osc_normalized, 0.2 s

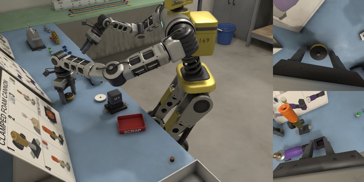R 547 -191 115, 65 28 -71, 40 -92 1, 33. L 580 127 12, 0 0 -100, -37 -93 0, 76. Base. Camera 241 1088 680, 0 -83 -56, -100 2 -4

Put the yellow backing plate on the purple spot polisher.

[0.000, 0.000, 0.000, 0.000, 0.000, 0.000, 0.40, 0.001, -0.001, -0.006, 0.000, 0.000, 0.000, -0.39, 0.000, 0.000, 0.000]
